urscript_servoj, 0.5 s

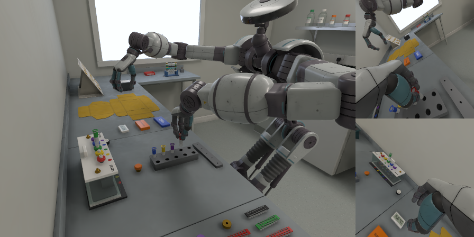R joints 117 44 -77 100 78 -67 22, 799 -101 245, 0 0 -100, 82 57 0, 52, tips 21 22 153, 33 94 154, 9 95 154. L joints 131 74 -112 126 104 -43 -26, 556 216 109, 2 -5 -100, -35 93 -5, 4, tips 22 -45 152, 33 -70 154, 9 -68 153. Torso joints 427. Base. Camera 704 1021 544, -15 -90 -40, -99 16 1
servoj([2.0375, 0.7728, -1.3514, 1.7383, 1.3602, -1.1672, 0.3791]) # right
rq_move(144) # right
set_thumb([0.021, 0.022, 0.153]) # right
set_index([0.033, 0.094, 0.154]) # right
set_middle([0.009, 0.095, 0.154]) # right
servoj([2.2919, 1.2952, -1.9624, 2.2078, 1.8159, -0.7434, -0.4570]) # left
rq_move(247) # left
set_thumb([0.022, -0.045, 0.152]) # left
set_index([0.033, -0.070, 0.154]) # left
set_middle([0.009, -0.068, 0.153]) # left
set_torso([0.427])
set_base([0.000, 0.000, 0.0000])

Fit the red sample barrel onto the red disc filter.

servoj([2.0376, 0.7734, -1.3513, 1.7392, 1.3600, -1.1672, 0.3794]) # right
set_index([0.033, 0.094, 0.155]) # right
set_middle([0.009, 0.094, 0.154]) # right
servoj([2.3125, 1.2946, -1.9246, 2.1901, 1.8623, -0.7918, -0.4676]) # left
rq_move(255) # left
set_thumb([0.023, -0.054, 0.149]) # left
set_index([0.032, -0.065, 0.152]) # left
set_middle([0.008, -0.065, 0.152]) # left
set_base([0.000, 0.000, -0.0002])
